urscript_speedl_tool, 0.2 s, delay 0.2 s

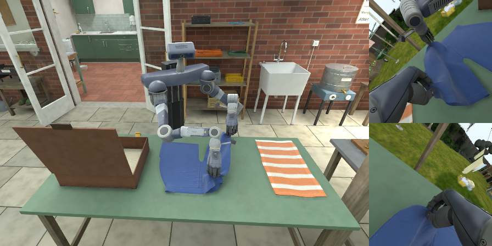R 167 850 831, 0 100 0, -11 0 -99, 0, tips 18 45 121, 22 60 126, 4 57 125, -13 53 122, -28 55 109. L 286 781 1140, 0 100 0, 15 0 99, 0, tips 16 -46 122, 20 -62 126, 3 -59 125, -13 -54 122, -28 -55 109. Base. Camera 1744, -1 52 85, 100 2 0

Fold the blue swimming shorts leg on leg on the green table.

speedl(in_tool([-0.065, -0.004, -0.051, 0.00, 0.00, 0.05]), a=5) # right
rq_move(255) # right
set_thumb([0.000, 0.000, 0.000]) # right
set_index([0.000, 0.000, 0.000]) # right
set_middle([0.000, 0.000, 0.000]) # right
set_ring([0.000, 0.000, 0.000]) # right
set_little([0.000, 0.000, 0.000]) # right
speedl(in_tool([0.109, -0.001, -0.083, 0.00, 0.00, -0.05]), a=5) # left
rq_move(255) # left
set_thumb([0.000, 0.000, 0.000]) # left
set_index([0.000, 0.000, 0.000]) # left
set_middle([0.000, 0.009, 0.001]) # left
set_ring([0.000, 0.000, 0.000]) # left
set_little([0.000, 0.000, 0.000]) # left
set_base([0.000, 0.000, 0.00])
